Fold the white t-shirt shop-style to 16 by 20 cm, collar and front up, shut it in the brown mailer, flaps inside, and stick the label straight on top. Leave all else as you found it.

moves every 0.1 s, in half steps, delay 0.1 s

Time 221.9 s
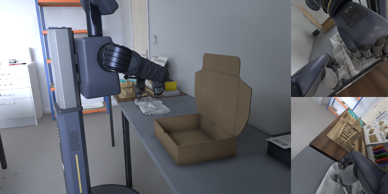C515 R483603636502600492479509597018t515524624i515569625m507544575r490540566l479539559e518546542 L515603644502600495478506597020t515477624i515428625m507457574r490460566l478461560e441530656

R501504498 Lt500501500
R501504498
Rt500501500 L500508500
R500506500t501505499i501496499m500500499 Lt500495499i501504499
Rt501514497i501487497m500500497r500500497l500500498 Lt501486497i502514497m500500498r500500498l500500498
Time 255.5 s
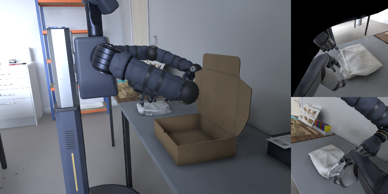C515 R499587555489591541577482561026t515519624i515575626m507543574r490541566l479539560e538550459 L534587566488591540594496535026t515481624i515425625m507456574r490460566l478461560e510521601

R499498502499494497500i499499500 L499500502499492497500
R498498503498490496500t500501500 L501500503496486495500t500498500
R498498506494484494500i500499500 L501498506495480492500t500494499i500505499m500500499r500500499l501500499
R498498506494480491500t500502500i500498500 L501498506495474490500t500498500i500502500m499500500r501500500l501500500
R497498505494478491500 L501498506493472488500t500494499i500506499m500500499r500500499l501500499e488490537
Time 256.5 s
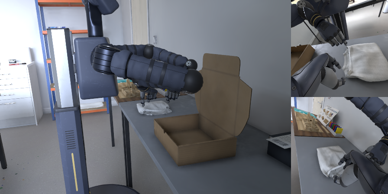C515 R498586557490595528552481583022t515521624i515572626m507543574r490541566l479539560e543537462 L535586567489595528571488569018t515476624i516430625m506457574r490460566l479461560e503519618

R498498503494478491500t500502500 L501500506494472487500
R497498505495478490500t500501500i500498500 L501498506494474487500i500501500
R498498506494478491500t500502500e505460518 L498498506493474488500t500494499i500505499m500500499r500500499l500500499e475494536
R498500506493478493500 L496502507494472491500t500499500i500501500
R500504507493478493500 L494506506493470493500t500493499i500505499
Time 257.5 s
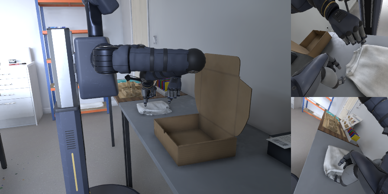C515 R498588560495599513510488599018t515524625i515570626m507543574r490541566l479539560e546519469 L533588570494599513522489597015t515474624i516432625m506457574r490460566l479461559e488519638

R502508508493478496500 L490508505493472496500t500501500
R502508508493478496500 L490508505492472495500
R502506508493478496500 L491508506494470494500
R502506508493480496500t500501500e494454532 L488508507494470494500e466496523
R502508508493478496500 L490508505493470496500e465496525
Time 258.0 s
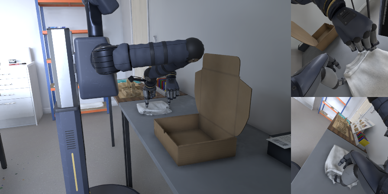C515 R498590562497600505489494599018t515524625i515570626m507543574r490541566l479539560e545508477 L530591571496600506494494600017t515475625i515431625m506457575r490460566l479461559e478520646

R502508508493478496500 L491508506493472496500e471496519
R501506506495482497500e493474526 L492508505496478495500e477496518
R501506503497488498500 L493504503496482495500
R502502501498494499500
hold
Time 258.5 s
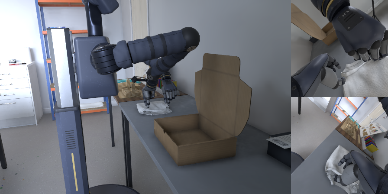C515 R499593564500600500473500596017t515524625i515570626m507543574r490541566l479539560e543501484 L528593572500600500472500596017t515475625i515431625m506457575r490460566l479461559e472519650

L500500500
hold
R500502500 L500502500
R497512501e506524494 L498512499
R497522501e509540494 L497522501
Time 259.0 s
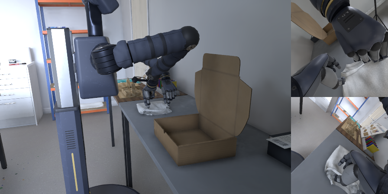C515 R499593564500600500472500596017t515524625i515570626m507543574r490541566l479539560e543503484 L528594572500600500472500596017t515475625i515431625m506457575r490460566l479461559e472520650

R500526500500498500500e508546491 L499526502
R500528500 L499526502
R498528499 L497528501
R497524501e505540492 L497524501
R497514501e503526495 L497516501
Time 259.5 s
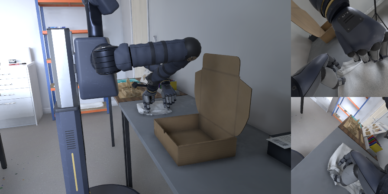C515 R498601564500600500472500596017t515524625i515570626m507543574r490541566l479539560e545514482 L528601573500600500472500596017t515475625i515431625m506457575r490460566l479461559e473524649

R500504500e500508500
hold
hold
Ri500499499
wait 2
R500502500 L500502500
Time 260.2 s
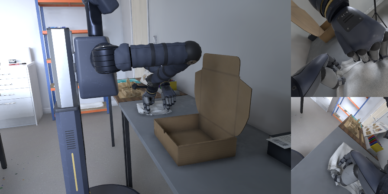C515 R498601564500600500472500596016t515524625i515569625m507543574r490541566l479539560e545515482 L528602573500600500472500596017t515476625i515431625m506457575r490460566l479461559e473524649

L500504500
R499502497 L501504498
R502502494 L502504494
R504500490 L502502489
R505500484 L505502484
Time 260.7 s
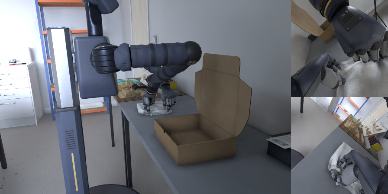C515 R499602563500600500472500596017t515524625i515569625m507543574r490541566l479539560e545515481 L528602572500600500472500596017t515476625i515431625m506457575r490460566l479461559e474524649

R506502475i500499501 L508502477
R510502466499502502500 L509502468
R511502460 L511502460t500499499
R513502456500500500500 L515502455t500498499
R515502455i500499500 L516502453
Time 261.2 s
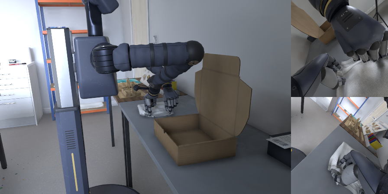C515 R501602554500600500472500596017t515525625i515569626m507543574r490541566l479539560e546514471 L531602562500600500472500596017t515476624i515431625m506457575r490460566l479461559e481525644

R516502453 L514502452t500496500i500503500m500500499r500500499
R514502452 L513502454t501490498i501510498m500500497r500500497l500499499
R515502455 L513502456t502483496i503517495l501500497
R513502456i500498499 L512502458t501487497i502512497m500500497r500500497l501499497
R513502461 L513502461t500497500i500502500m500500497r500500497
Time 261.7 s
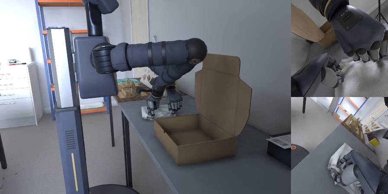C515 R505602541500600501472499596017t515525625i515569626m507543574r490541566l479539560e544511458 L534603550500600500472500596000t516463621i517444622m506457571r490460563l479461557e490526635

R509502468 L510502466t500502501i499498501m500500497r500500497l501500498
R507502474i499500500 L506502475t500502501i499498501m500500497r500500497l500500498
R505500484 L505502484t500502501i499498501m500500497l500500498
R503502492 Lt499502501i499497501m500499498r500499499l500499499
R501502498 Lt500502501m500499500r500499500l500500501
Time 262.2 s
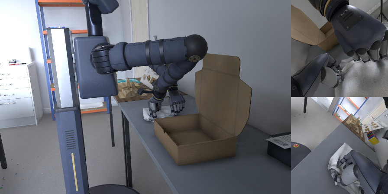C515 R507602535500600500472500596016t515525625i514569625m507543574r490541566l479539560e543509453 L536603544500600500472500596003t515467623i516440624m506456567r490460559l479460554e494526631

Lm500500502r500499502
Lm500500503l500501502
Rt500501500 Lt500502501i500499501r500500502
R500496500i501498500 L499496502t500503501i500498501m500500502r500500502l500500502
R500490500498500499500t500503500i501497500 L497488501m500500502
R500490500t500507499i501493499l500500499 L497488501t499504501i499498500m500500502r500501503l500500502
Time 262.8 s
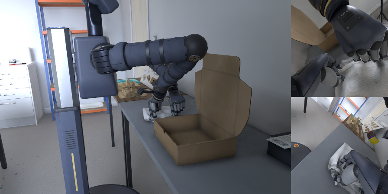C515 R507601535500600500472500596015t515525625i515568625m507543574r490541566l479539560e543508453 L536602544500600500472500596007t515468624i516437625m506456570r490459562l478460557e494526631

R502494501t500502500i500498500l500501500 Lm500500502r500501503
R500496500t500508498i501492498m500500499l500500499 Lt500502500m500500502l500500502
Rt500501500i500499500m499500500l500500501 Lt500498500i500502500m500500503l501500502
R500500500t500503499i500497499l501500500 Lt501492498i501507498m500500502l501500501
Rt499498501i499503501m500500501l500500501 L499498502t501483495i502515495m500500498r499500498l500500498
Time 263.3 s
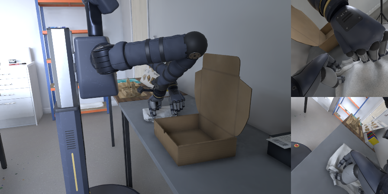C515 R507600535500600500472500596005t515532624i516562625m506543574r490541566l479539560e543507453 L536601544500600500472500596008t515470625i515436625m506456574r491460566l479461560e493525632

R501500503t500502501i500499501 Lt502477492i504521492r500500497l500500497
R500500504 L501500503t502481492i503517493m500500497r500500497
Rt500501500 Lm500500497r500500497l501499498
Rt500511497i501490497m500500499r500500499l500500498 Lt502482492i503516493m500500497r500500497l501499498
Rt502519493i503482493m500500497r500500497l501500497 Lt502481492i503517493m500500497r500500497l501499498
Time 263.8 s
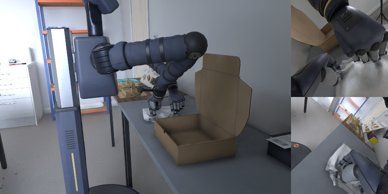C515 R507600536500600499472501596003t515534624i516560625m506543574r490541566l479539560e543507454 L536601544500600500472500596000t516461622i517445623m506456569r490460562l479460556e493525632

Rt503527488i505475488 Lm500500497r500500497l500500498
R499500502t504528486i505474486m500500497r500500497l501501497 L499500502i502518492m500500497l500500498
Rm500500497r500500497 Lt502480492m500500497r500499498l500500498
Rt504528486i506473486m500500497r500500497l500500498 Lm500500497l500499498
Rt504528485m500500497r500500497l500500498 Lm500499498r499499498
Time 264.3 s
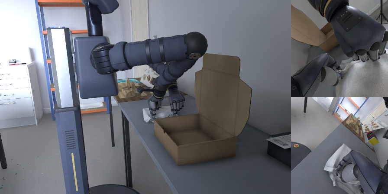C515 R507600536500600500472500596000t515541623i517555624m506543570r490540561l479540556e543507454 L536601545500600500472500596000t515460623i516445623m507456565r490459558l479459553e493525632

Rt504529485i506472485m500500497l500500498 Li504519491r499499499l500499499
Rt504530485m500500497r500501497l500501498 Lt502480491m500499499
Ri506472484m500500497l500501498 Lr500498499
Rm500500497l500501498
Rm500501498r499501499
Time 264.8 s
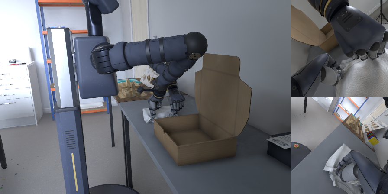C515 R507600536500600500472500596000t515540623i516554624m507544565r491541557l479541552e543507454 L536601545500600500472500596000t515460623i516445623m507455563r490458556l478458551e493525632

Ri506471484m500501498l500501499
Rt504530484r499501499
R498494503r500501499 L498494503
R496488507t504531484 L496486507
R495480511 L495478511
R496474514 L496472514
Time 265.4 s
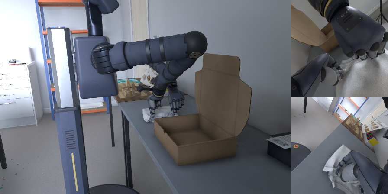C515 R506597537500600500472500596000t515540623i517554624m507545563r490543556l478542551e543505455 L535598546500600500472500596000t515460623i516445624m507455563r490457556l478458551e492524634

R495474516 L496472517
R494474517502498501500 L494474517
R493474519 L494474520
R493476522 L493474522e484478518
R493478522 L492476523500500500500e480482520
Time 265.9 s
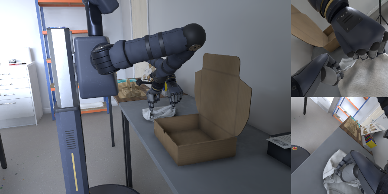C515 R505590543500600500471500596000t515540623i517554624m507545563r490543556l478542551e543498460 L534591551500600500472500596000t515460623i516445624m507455563r490457556l478458551e488519638

R493478522 L495478523e481490519
R495482518 L495482518500500500500e486494515
R496486514 L497486512e488492507
L498492506
L499496502
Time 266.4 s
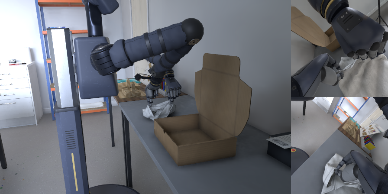C515 R503586547500600500471500596000t515540623i517554624m507545563r490543556l478542551e542494464 L533586556501600500472500596000t515460623i516445624m507455563r490457556l478458551e484517642

R500500500
hold
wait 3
L500502500
R502504494 L502508494
R505510489 L504516486
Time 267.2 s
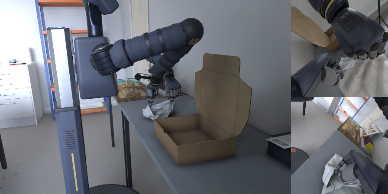C515 R503586547500600500471500596000t515540623i517554624m507545563r490543556l478542551e542495464 L533586556500600500472500596000t515460623i516445624m507455563r490457556l478458551e484518641

R506516483 L507524478
R507520478499502497500 L509528475
R505520477 L508530472
R505518482 L508532472
R505516484 L507532474
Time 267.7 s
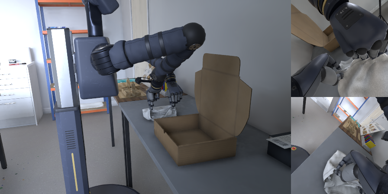C515 R505591542501600500472500596000t515540623i517554624m507545563r490543556l478542551e543500458 L535594549500600500472500596000t515460623i516445624m507455563r490457556l478458551e490522636

R504514486 L507532478
R502510489 L506526480
R502508494 L504520486
L503510492
R501500498
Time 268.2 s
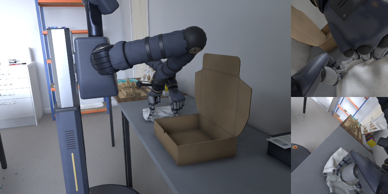C515 R506594539501600500472500596000t515540623i517554624m507545563r490543556l478542551e543502456 L536601544500600500472500596000t515460623i516445624m507455563r490457556l478458551e494526631

hold
hold
hold
Lt502481492i503518492m500500501
L499500497t501492497i501508497m500500503r500500503l500500501
Lt499507501i497494501m500501506r500503505l500501504e506492494
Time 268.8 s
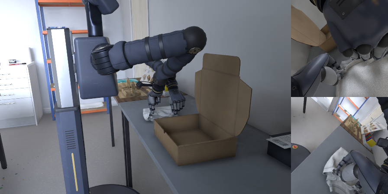C515 R506594539501600500472500596000t515540623i517554624m507545563r490543556l478542551e543502456 L536601544500600500472500596000t516459622i522445624m507455563r490457556l478458551e494526631

L500500496t499511502i493492502m500502508r500502508l501502505
L502496497t501517502i496485501m500501508l500501503
L501492498t500511501i498490501m500501504r500500504l500500502
L499484502i499495500m499500502r500500502l500500502
L498474503t500501500m499500501
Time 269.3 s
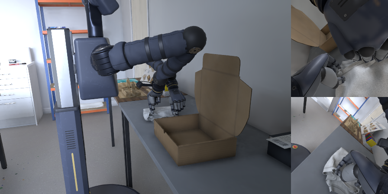C515 R506594539501600500472500596000t515540623i517554624m507545563r490543556l478542551e542502456 L537600543500600500472500596016t515475624i515431626m507457573r490459565l478460557e494524631

L496468510
L496468514l500500501
L496480510
hold
Ll501501501
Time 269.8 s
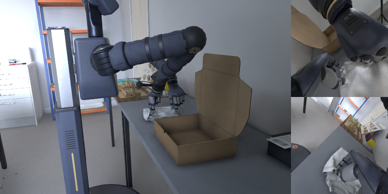C515 R506594539501600500472500596000t515540623i517554624m507545563r490543556l478542551e542502456 L536593545501600500472500596017t515475624i515431626m506457574r490459566l478460559e492521634

R500500500
hold
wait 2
R498494506 L501496503
R495486511 L501494506
R494480517 L502490508
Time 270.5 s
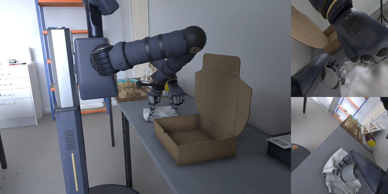C515 R506592540501600500472500596000t515540623i517554624m507545563r490543556l478542551e542501457 L536592546500600500472500596017t515475624i515431626m506457574r490459566l479461559e492521634

R493476522 L501488510499500502500t500501500i500499500
R494474525e498466529 L501488510
R494472525501500503500e495464530 L502490511
R492474523 L501490513
R492474523 L500492512
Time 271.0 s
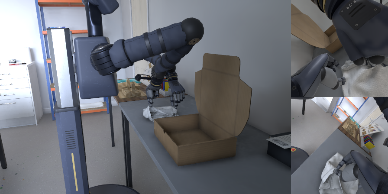C515 R504585547499600500472500596000t515540623i517554624m507545563r490543556l478542551e542493464 L536589549500600500472500596018t515476624i515430626m506457574r490459566l479461559e490520636

R494474525 L498492511
R493476526 L498492511
R493476526 L498492511
R494476525 L498494511
R496480521 L499496509
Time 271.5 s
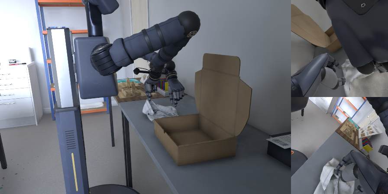C515 R502579554500600500472500596000t515540623i517554624m507545563r490543556l478542551e539486471 L536587552500600500472500596018t515476624i515430626m506457574r490459566l479461559e488519638

R496484517 L498496506
hold
hold
hold
hold
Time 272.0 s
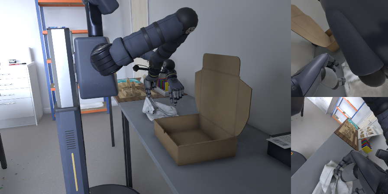C515 R502577556500600500472500596000t515540623i517554624m507545563r490543556l478542551e539484473 L536587553500600500472500596018t515476624i515430626m506457574r490459566l479461559e487519639

hold
hold
R501506491 L500502500
R504514483 L501504498t500498500i500502500
R506520475 L500506496t500499500i500501500
R506526468498498499500 L499506494t500499500i500502500
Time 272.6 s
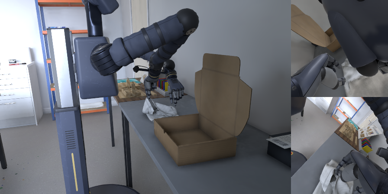C515 R502579553499600500472500596000t515540623i517554624m507545563r490543556l478542551e540487470 L536588552500600500472500596017t515475624i515431626m506457574r490459566l479461559e487519639

R508530465 L499508494503500499500t500499500
R507528467 L499510494
R507530467 L501518491
R506530468 L502528489
R504528474 L501532491e507512493
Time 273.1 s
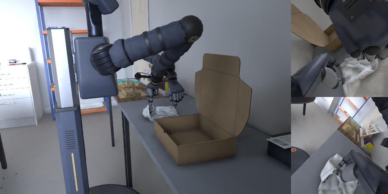C515 R504587544500600500471500596000t515540623i517554624m507545563r490543556l478542551e542495461 L536591550500600501472499596015t515474624i515432626m506457574r490459566l479461559e489521637

R505524482 L500534493e508512491
R502516489 L498532496e503516495
R500508496e500508496 L498526499e500514496
Re499502497 L498514499e499506497
Re500498500 Le500502500
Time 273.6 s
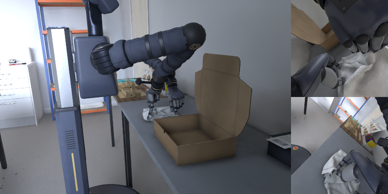C515 R505592540500600500471500596000t515540623i517554624m507545563r490543556l478542551e542499458 L536600549500600501472499596015t515474624i515432626m506457574r490459566l479461559e491525635

hold
hold
hold
L500500500498500499500t500496499i500505499
R500500500 L501500498t501486497i502514496m500500498r500500498l500500498
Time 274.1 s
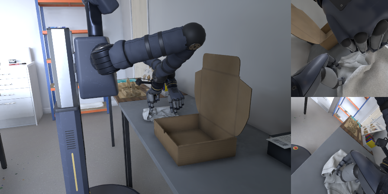C515 R505591540500600499471500596000t515540623i517554624m507545563r490543556l478542551e542499458 L536600549500600500472500596014t515473624i515433625m506457574r490459566l479461559e490525635

Lt502478493i503522492m500500497r500500497
L501498498499500502500t502478492i503521492m500500497r500500497l501500497
Lt501489496i502509497m500500497r500500497
L501500498t499509504i498490505m500500503r500500503l500500503
Lt499507504i498492505
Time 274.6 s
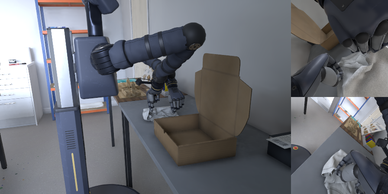C515 R505591540500600499471500596000t515540623i517554624m507545563r490543556l478542551e542499458 L536600549500600500472500596000t516460621i517447623m506457571r490460563l479461557e491525635

Lt500499501i499500501m500500502r500500502l500500502
L498500499t500499501i500501500m500499501r500500501
L499500497t500494499i501506498
Lt501487495i502513495m500500498r500500498l500500498
Lt502478490i504521490m500500497r500500497
